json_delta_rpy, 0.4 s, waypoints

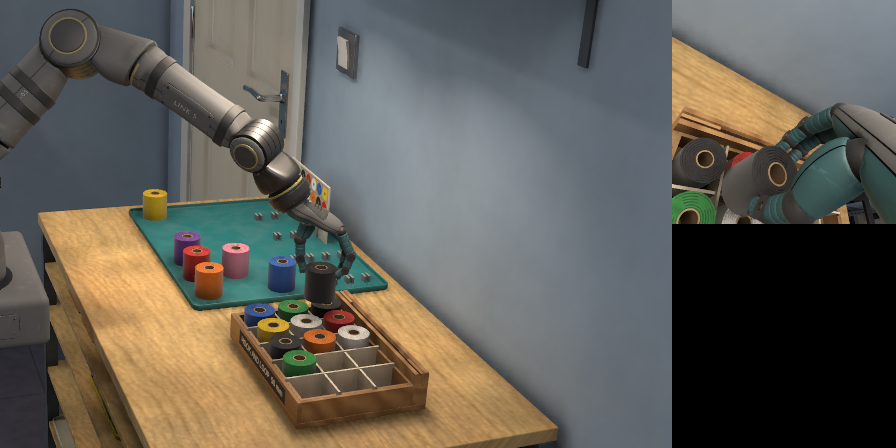R 570 -186 139, 0 0 -100, 88 -47 0, 41, tips 13 12 104, 18 66 106, 3 66 105. Base. Camera -61 -1634 803, 38 85 -35, 92 -39 7

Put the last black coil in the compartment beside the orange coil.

{"arm": {"position": {"x": -24.9, "y": -123.7, "z": -4.4}, "rotation": {"roll": 0.1, "pitch": 0.1, "yaw": -4.1}, "grip": 0.33, "thumb": {"thumb_x": 1.0, "thumb_y": 17.1, "thumb_z": -3.1}, "index": {"index_x": -0.6, "index_y": -11.7, "index_z": -1.5}, "middle": {"middle_x": 0.3, "middle_y": -6.4, "middle_z": -1.2}}, "base": {"forward": 0.0, "left": 0.1, "turn_left": 0.0}}
